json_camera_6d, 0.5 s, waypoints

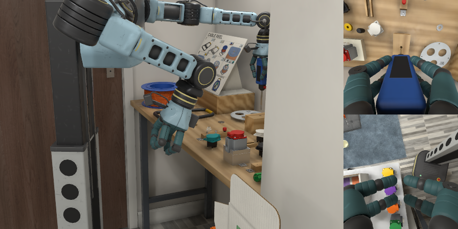R -33 94 1047, -43 89 17, -17 -27 95, 9, tips 19 -13 109, 19 12 109, -19 13 109, -19 -13 109. L 370 -160 1759, 1 96 27, -42 -25 88, 32, tips 18 24 130, 19 -23 130, -19 -25 130, -19 26 131. Base. Camera 575, -1 -96 -28
{"right": {"position": [-0.033, 0.094, 1.047], "rotation": [-0.888, -0.373, -0.269, -0.175, -0.268, 0.947], "gripper": 0.009, "thumb": [0.019, -0.013, 0.109], "index": [0.019, 0.012, 0.109], "middle": [-0.019, 0.013, 0.109], "ring": [-0.019, -0.013, 0.109]}, "left": {"position": [0.370, -0.160, 1.759], "rotation": [-0.909, 0.119, -0.398, -0.416, -0.247, 0.875], "gripper": 0.032, "thumb": [0.018, 0.024, 0.130], "index": [0.019, -0.023, 0.130], "middle": [-0.019, -0.025, 0.130], "ring": [-0.019, 0.026, 0.131]}, "base": [0.000, 0.000, 0.000]}

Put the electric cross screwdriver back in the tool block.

{"right": {"position": [-0.034, 0.094, 1.047], "rotation": [-0.888, -0.373, -0.270, -0.175, -0.269, 0.947], "gripper": 0.009, "thumb": [0.019, -0.013, 0.109], "index": [0.019, 0.013, 0.109], "middle": [-0.019, 0.013, 0.109], "ring": [-0.019, -0.013, 0.109]}, "left": {"position": [0.369, -0.108, 1.775], "rotation": [-0.905, 0.120, -0.408, -0.426, -0.246, 0.871], "gripper": 0.017, "thumb": [0.017, 0.002, 0.122], "index": [0.023, 0.012, 0.112], "middle": [-0.015, 0.013, 0.110], "ring": [-0.015, -0.013, 0.111]}, "base": [0.000, 0.000, 0.000]}
